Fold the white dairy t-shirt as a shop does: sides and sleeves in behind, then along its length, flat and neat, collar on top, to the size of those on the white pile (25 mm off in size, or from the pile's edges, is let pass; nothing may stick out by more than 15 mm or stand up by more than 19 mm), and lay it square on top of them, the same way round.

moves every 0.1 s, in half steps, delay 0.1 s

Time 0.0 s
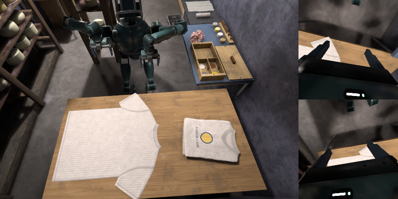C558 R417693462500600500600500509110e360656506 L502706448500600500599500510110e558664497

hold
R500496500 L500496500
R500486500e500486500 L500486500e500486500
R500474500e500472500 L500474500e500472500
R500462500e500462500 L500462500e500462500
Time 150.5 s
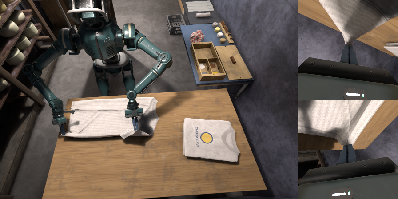C558 R350750336503574433575454452004e301690426 L480726333511554416596515522002e526671426

R499492516 L500474536
R499492514496500500500 L500478534
R499492514 L500480532
R499494516496500500500 L498482532
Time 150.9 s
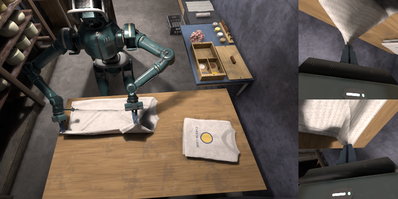C558 R350748339503572431575452454004e299690429 L480720341511552415596515522002e531669430

R499498516496500502500 L500494534
R499504516496500500500 L500510536
R501510514496500500500 L500526536506500500500
R499514514 L497536538510500501500
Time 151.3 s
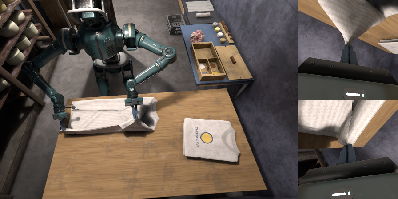C558 R350748343503570428575451455004e297690432 L480720349511552415596515522002e534669434

R499514514 L497542538512500501500e506504504
R499512514 L499542538512500501500e504504504
R499514512 L499540538512500501500
R499514512 L497540540512500501500
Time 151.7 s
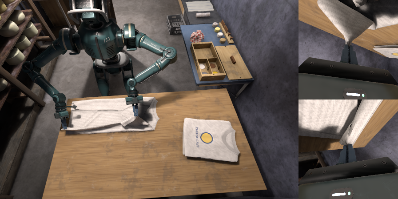C558 R350751346503569428575451455004e296691434 L479729357511559420596514523002e535670435

R499512514 L499542538512500501500
R499512514 L499542538512500501500
R499514514 L497540538512500501500
R499514514 L497540540512500501500
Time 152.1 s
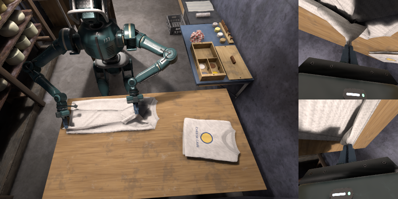C558 R349754349503569428575451455004e296692435 L479738366510566426596512524002e536673436

R499514514 L499542540512500501500
R499512512 L500540536512500501500
R501510510 L498536528508500501500
R501510508 L499530520504500500500
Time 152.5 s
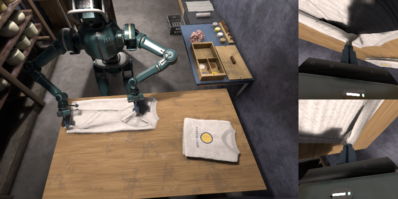C558 R349756352503569428575451455004e295693437 L479747374510573432596510525002e536676437

R500512506 L499528516504500500500
R500510506 L499526514
R500510506 L499528514502500500500e496506496
R500508506e499510508 L499526514502502500500
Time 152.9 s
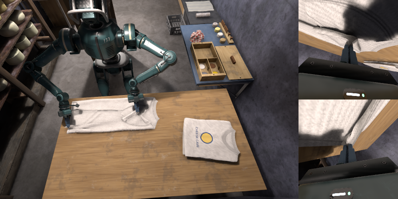C558 R349759353503569428575451455004e295694437 L478753378510574434596510526002e536679437

R500506504e499512508 L499514508
L502504504502500500500
hold
hold
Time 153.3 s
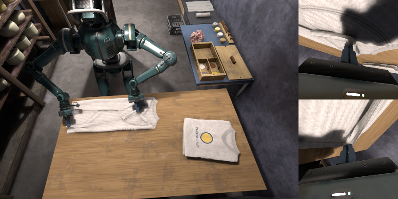C558 R349760354503569428575451455004e295695438 L478756379510575434596510525002e536680437

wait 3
R500502502502500500500 L500504504
R500506504504500500500 L499510508502500500500
R500508506506500500500 L499514510504500500500
R500508506506500500500 L499514512504500500500
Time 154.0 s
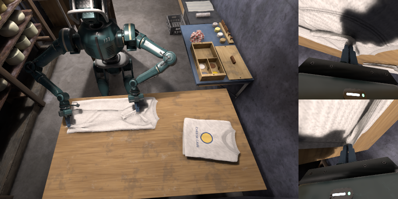C558 R349760354503570429575452455004e295695438 L478757380510575435596509525002e536680437

R500506506 L499514510504500500500
R500506504504500500509 L499510508504500498511
R498504504 L500506504
R498498500502500500517 L500502502500500500518
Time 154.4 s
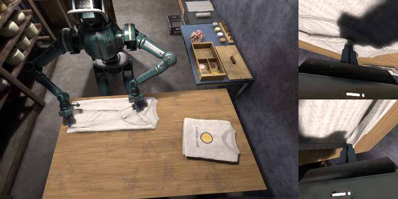C558 R349761355503573431575453453005e295695438 L478759382510577437596508526007e535681437

R500494500500500500500
R500494500
R500496500
hold
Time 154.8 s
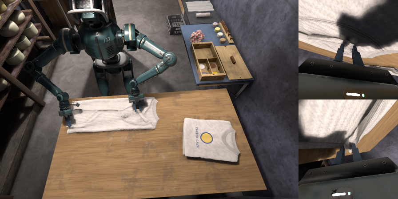C558 R349761356503573432575454453022e295695438 L478760382510577437596508526025e535681437

R500498502504500500500 L500500504504500500500
R500500506508500501500 L499500508506500500500
R499500510510500501500 L499500512508500501500
R501498512512500501500 L499498514512500501500
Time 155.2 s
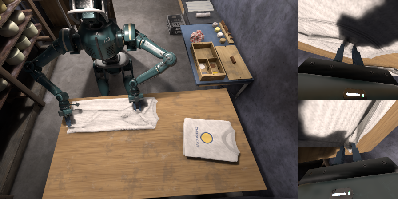C558 R349760356502575434575455451022e295694438 L478760383510579439596508526025e536681437

R501496512516500501500 L499496516514500501500
R499496514518500499500 L501496516514500501500
R499494516518500499500 L501494518514500499500
R501488518518500501500 L499490520516500499500
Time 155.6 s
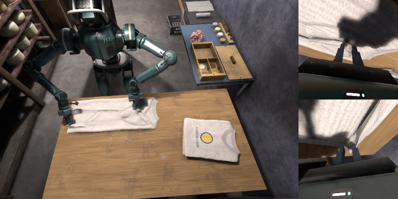C558 R349760359502582443575461447022e295692437 L478759387509584447596506526025e536679438

R501484518520500501500 L499484520518500501500
R499482516520500501500 L501482520516500501500
R499480514518500501500 L501480520516500499500
R499478514518500501500 L499478520516500499500
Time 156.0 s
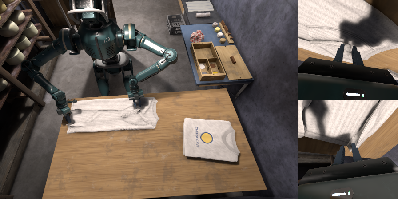C558 R349757363501589455575469442022e295689435 L478756391509590457596503527025e537675438

R499476514516500499500 L499476516514500501500
R499476512514500499500 L501476514512500501500
R499478510512500501500 L501478512508500501500
R499482508510500501500 L499484510506500500500
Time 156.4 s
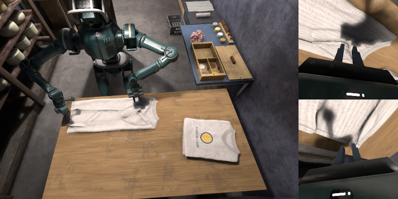C558 R349752366502594466575477438022e295687434 L478751395509594467596501527025e538671439

R502490504 L500492506
L500496502502500498500
hold
hold
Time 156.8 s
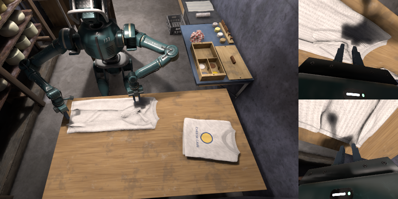C558 R349749367501595470575479437022e295686434 L478748396509595470596500527025e538670439

hold
hold
R500500496502504500478 L502500494502496502475
R500500494504508500500 L507500490504492504500
R501500490504512498500 L511500485504486504500
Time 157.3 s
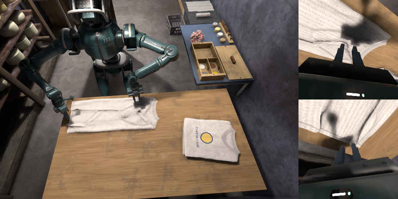C558 R349749366501596471574480436020e295686433 L478748396509595471596500528023e538670439

R501500486506518496500 L513500481506482504500
R501500482508522497500 L516498477508478505500e494492494
R501502480510524497500 L518498473508476507500e494490494
R503502480510528497500 L520498469510472507500
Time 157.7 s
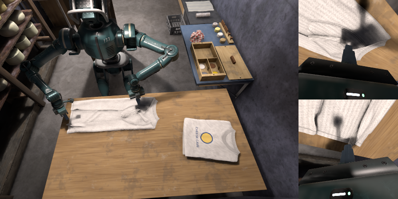C558 R349749364499597475565482426000e298687430 L481748392509597476591502541000e538669439

R504500478510530497500 L524498468512468507500
R504500476512532495500 L524498468511468509500
R504502476512532495500 L522498467509468509500
R504500476512532497500 L522498465509468509500
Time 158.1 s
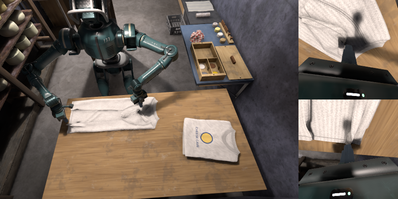C558 R350750359498599484546487412000e303688424 L486748385507599486579503561000e537668437

R504500476512532497500 L522498465510468507500
R504500478510528497500 L520498469510470507500
R503502480508526497500 L518498471510474507500
R503500482508524497500 L516498475508478507500
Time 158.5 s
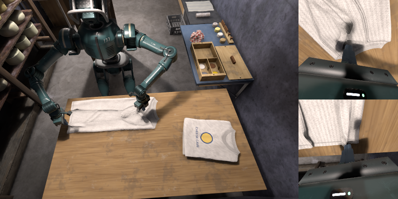C558 R350750354498600494525494403000e309689418 L490747378504600495563502578000e535669435

R505500486506520496500 L513498481506480504500
R503500490504514498500 L509498485504484504500
R501500492504510498500 L507500488504490502500
L504500494
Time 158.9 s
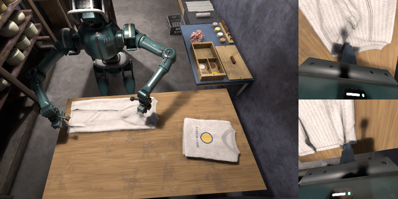C558 R351750350500600499509499400000e313690415 L493747373500600500550500587000e533670433

L502500498500498500500
hold
hold
R498512498 L490508503
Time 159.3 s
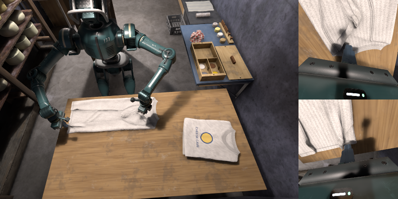C558 R351750350500600500507500400000e314690414 L494747373500600501548499588000e533670432

R496522498 L478516504
R498526500 L474520506
R498524500 L474518506
R496524498 L473518508
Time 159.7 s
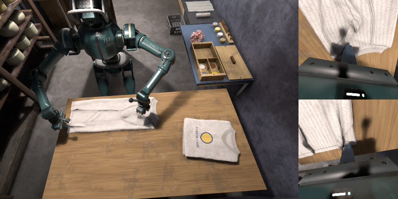C558 R351754350500600500507500400000e315691414 L490749373500600501548499588000e532671431

R496524498 L474518506
R498526504 L474518504
R499528512 L474518506
R499520518 L476518506
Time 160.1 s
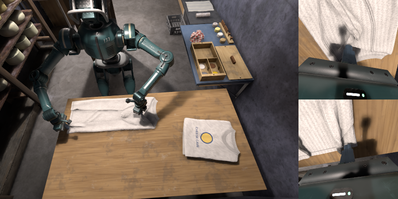C558 R350759350500600500507500400000e315693414 L484753375500600501548499588000e529673429

R498510522 L476518506
R496506522 L483516511
R498506524 L491516515e500500500
R498508526 L497518516
